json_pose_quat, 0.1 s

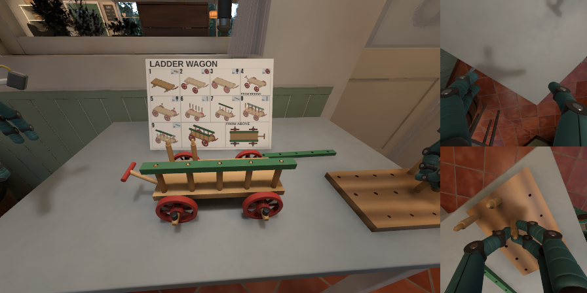R 398 -479 806, 0 -1 -100, -87 50 0, 0, tips 0 -9 145, 12 11 147, -12 2 144. L 439 379 881, 1 0 -100, -85 -53 0, 118, tips 0 69 145, 12 -67 147, -12 -67 147. Base. Head -3 36. Camera 196 -5 1051, 81 -4 -58, -5 -100 0
{"right": {"position": [0.398, -0.479, 0.806], "rotation": [0.000, 0.500, -0.866, 0.003], "gripper": 0.000, "thumb": [0.000, -0.009, 0.145], "index": [0.012, 0.011, 0.147], "middle": [-0.012, 0.002, 0.144]}, "left": {"position": [0.439, 0.379, 0.881], "rotation": [0.000, -0.876, 0.483, -0.004], "gripper": 0.118, "thumb": [0.000, 0.069, 0.145], "index": [0.012, -0.067, 0.147], "middle": [-0.012, -0.067, 0.147]}, "base": [0.000, 0.000, 0.000], "head": [-0.051, 0.620]}

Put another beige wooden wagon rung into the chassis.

{"right": {"position": [0.399, -0.475, 0.829], "rotation": [0.000, 0.512, -0.859, 0.003], "thumb": [0.000, -0.001, 0.141], "index": [0.012, 0.001, 0.143], "middle": [-0.012, 0.001, 0.143]}, "left": {"thumb": [0.000, 0.068, 0.145]}, "head": [-0.053, 0.619]}
